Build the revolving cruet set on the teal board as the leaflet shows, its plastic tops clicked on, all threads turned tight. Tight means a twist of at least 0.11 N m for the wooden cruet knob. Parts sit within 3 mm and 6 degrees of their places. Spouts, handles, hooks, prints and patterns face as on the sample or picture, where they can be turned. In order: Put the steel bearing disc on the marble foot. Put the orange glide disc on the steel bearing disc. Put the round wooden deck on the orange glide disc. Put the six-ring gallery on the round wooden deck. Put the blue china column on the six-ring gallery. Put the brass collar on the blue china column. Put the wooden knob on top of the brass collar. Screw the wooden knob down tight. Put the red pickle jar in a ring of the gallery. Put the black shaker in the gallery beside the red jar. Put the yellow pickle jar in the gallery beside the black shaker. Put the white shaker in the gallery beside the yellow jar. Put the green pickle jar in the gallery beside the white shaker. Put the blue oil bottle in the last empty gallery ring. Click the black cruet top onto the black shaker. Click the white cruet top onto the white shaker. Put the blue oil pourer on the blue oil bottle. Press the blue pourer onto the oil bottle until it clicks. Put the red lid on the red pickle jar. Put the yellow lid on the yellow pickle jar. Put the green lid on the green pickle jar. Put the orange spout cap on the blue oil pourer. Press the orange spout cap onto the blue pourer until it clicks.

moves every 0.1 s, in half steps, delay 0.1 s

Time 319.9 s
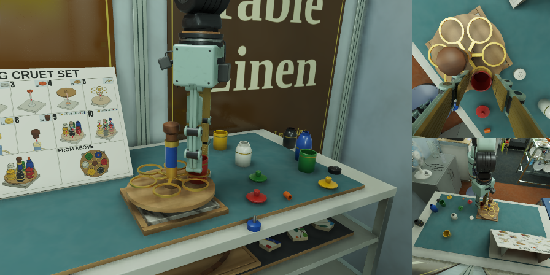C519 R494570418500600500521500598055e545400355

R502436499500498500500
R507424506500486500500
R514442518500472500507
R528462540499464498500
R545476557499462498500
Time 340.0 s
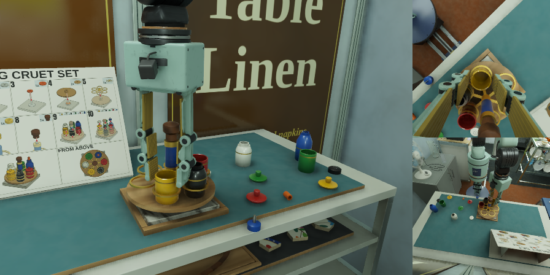C519 R479566395500600500407500538055e537396341

R542420490500474500500
R571446487497466499500
R593472488497466499500
R593500518499466498500
R583510551499466498507
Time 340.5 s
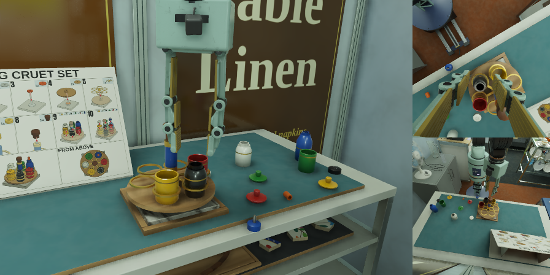C519 R495552392499600500401499514055e552384333

R564518581498468496500
R552520599498472496500
R540520607501472497500
R537520610501472497500
R536522611502472499500
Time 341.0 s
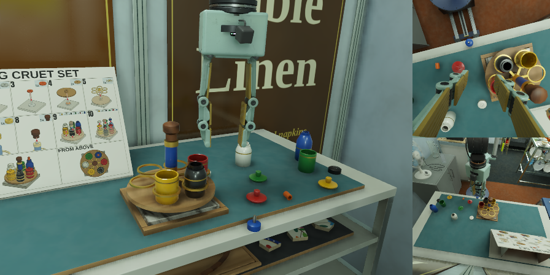C519 R509556415499600499401499486062e558387345

R536522611504472498500
R537520610504472498500
R535520609504474498500
R536522611504476500500
R535524609504478500500
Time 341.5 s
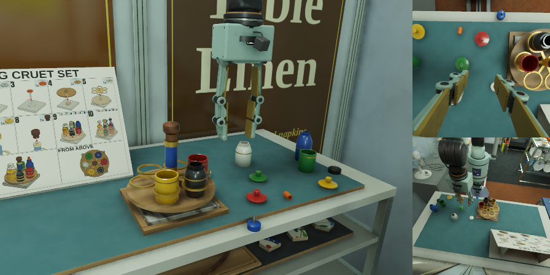C519 R519561445500600498408499461062e562401367

R537526608506478499500
R534528603506474499500
R526528578504472500500
R516526552504472500500
R507520525
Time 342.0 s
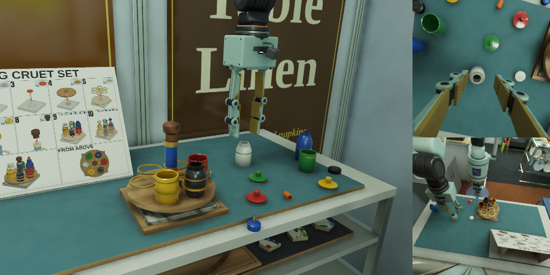C519 R525567466500600498418498443062e564411380

R501510508
R498504501504500498500
hold
R500502500
hold
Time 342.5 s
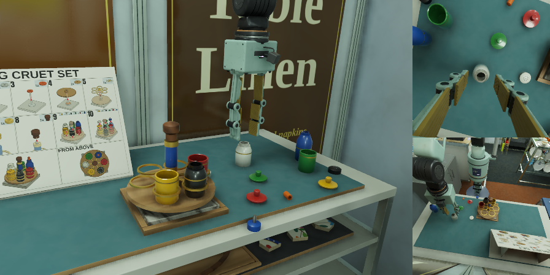C519 R526569468500600500421500439062e564413382

R500504500
R500522500
R500544500
R500556500
R500552500
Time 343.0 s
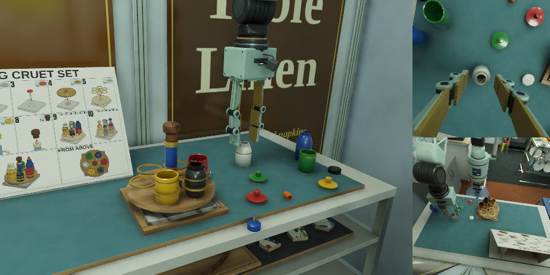C519 R526575468500600500421500439062e563415384

R500540500
R500530500
R500514500
hold
hold
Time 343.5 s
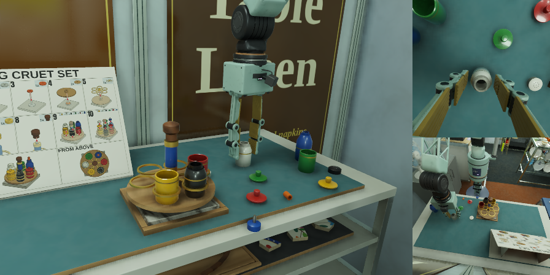C519 R526583468500600500421500439062e562420387

R500498500500500500479
R500500500
hold
hold
hold
hold
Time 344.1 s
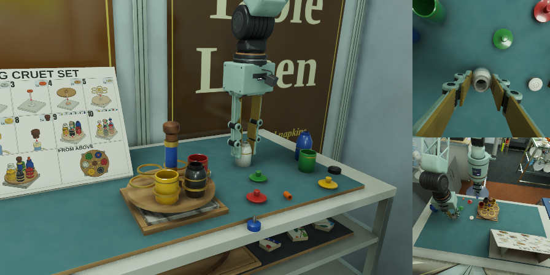C519 R526583468500600500421500439045e562420387

hold
hold
R486474493500492500500
R467450484500486500500
R436440469500484500500
R415454461500484500500
